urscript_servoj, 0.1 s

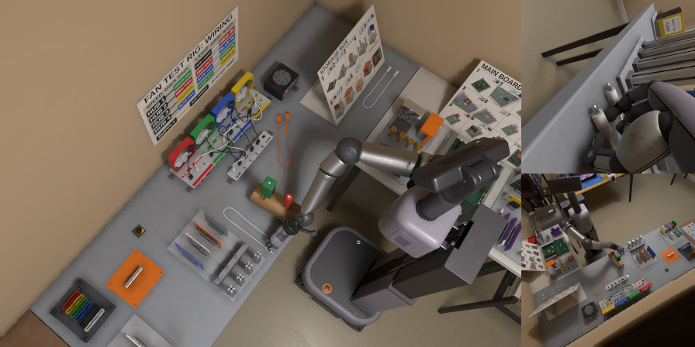R joints 89 -15 44 84 20 22 -112, 385 243 801, 34 3 -94, 2 100 3, 9, tips 14 24 90, 15 54 91, 5 37 62, -8 34 56. Torso joints 827. Base. Camera 265 605 2443, 18 -32 -93, -80 -60 5
servoj([1.5496, -0.2571, 0.7733, 1.4734, 0.3417, 0.3926, -1.9533])
rq_move(227)
set_thumb([0.014, 0.024, 0.090])
set_index([0.015, 0.054, 0.091])
set_middle([0.005, 0.037, 0.062])
set_ring([-0.008, 0.034, 0.056])
set_torso([0.827])
set_base([0.000, 0.000, 0.0000])

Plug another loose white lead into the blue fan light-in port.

servoj([1.5474, -0.2567, 0.7734, 1.4724, 0.3396, 0.3932, -1.9530])
set_thumb([0.015, 0.024, 0.090])
set_index([0.015, 0.055, 0.091])
